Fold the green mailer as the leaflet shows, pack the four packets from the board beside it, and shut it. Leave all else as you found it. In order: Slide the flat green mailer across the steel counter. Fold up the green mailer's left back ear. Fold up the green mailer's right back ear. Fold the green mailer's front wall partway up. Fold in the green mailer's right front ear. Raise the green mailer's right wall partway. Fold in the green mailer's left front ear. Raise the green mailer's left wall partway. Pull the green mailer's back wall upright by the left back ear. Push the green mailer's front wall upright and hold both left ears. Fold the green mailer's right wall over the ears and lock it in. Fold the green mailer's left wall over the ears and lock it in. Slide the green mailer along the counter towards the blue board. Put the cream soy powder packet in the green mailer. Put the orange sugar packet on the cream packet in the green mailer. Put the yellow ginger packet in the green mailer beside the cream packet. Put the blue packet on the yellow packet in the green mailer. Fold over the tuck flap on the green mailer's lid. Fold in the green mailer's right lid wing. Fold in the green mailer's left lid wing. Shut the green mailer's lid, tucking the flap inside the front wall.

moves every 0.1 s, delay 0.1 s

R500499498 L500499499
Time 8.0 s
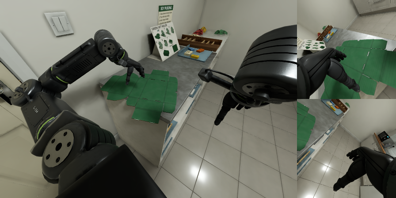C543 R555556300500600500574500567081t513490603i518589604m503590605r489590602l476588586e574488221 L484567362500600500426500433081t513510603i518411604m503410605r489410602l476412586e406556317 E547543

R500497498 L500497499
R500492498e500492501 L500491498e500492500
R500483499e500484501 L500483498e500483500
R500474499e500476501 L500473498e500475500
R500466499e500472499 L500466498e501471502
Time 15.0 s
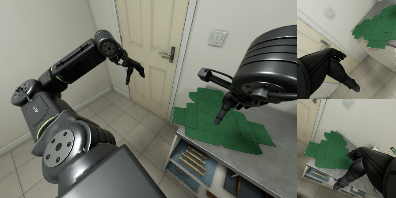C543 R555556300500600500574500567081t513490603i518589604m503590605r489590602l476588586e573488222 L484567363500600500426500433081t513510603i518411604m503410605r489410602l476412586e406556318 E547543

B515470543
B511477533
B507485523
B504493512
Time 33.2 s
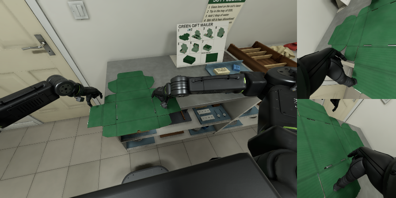C552 R510612334504600501431502572061t513489603i513589604m505537562r492534556l482533550e598553307 L426616343497600491444491418039t513496605i513425606m505463562r492466555l482468551e380560262 E488552

R444512474499483505500 L507493515508534491500t500501500r500500501e510508514
R449524478499485503500 L506494515510532488500r500500501
R457533483499487502500 L506494515512530485500
R472529488 L505496515514526480500
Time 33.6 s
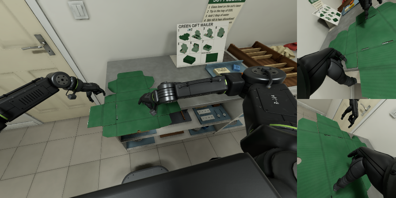C552 R495616328500600500421500561061t513489603i513589604m505537562r492534556l482533550e589556312 L428615347504600498421502439040t513496605i513425605m505463562r492466556l482467550e383562265 E488552

R485519493500495501500 L505498514515522476500
L504501512517516473500
R499502498 L504503510518511471500
L502506508518505469500
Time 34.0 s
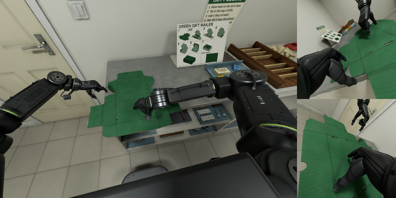C552 R489623326500600500418500557061t513489603i513589604m505537562r492534556l482533550e583562315 L430614353534593512414535463040t513497605i513425605m505463562r492466556l482467550e388573268 E488552

L501509506517501468500
L501512503516497468500
L500514501514495469500
L500511500510495477500
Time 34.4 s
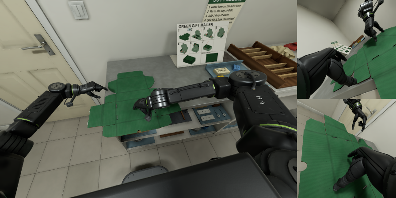C552 R489623325500600500417500556061t513489603i513589604m505537562r492534556l482533550e583562315 L431616355559577524429564471040t513497605i513425605m505463562r492466556l482467550e393582268 E488552

L500507499
hold
hold
hold
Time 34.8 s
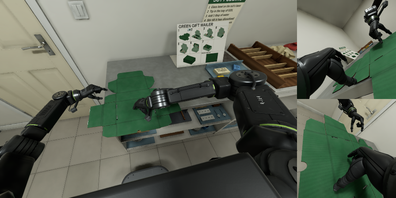C552 R489623326500600500417500556061t513489603i513589604m505537562r492534556l482533550e583562315 L432618355570564532441576473040t513497605i513425605m505463562r492466556l482467550e398589268 E488552

hold
R500507499e497501501
R500513499500499500500
R500517499
R500516499501499500500
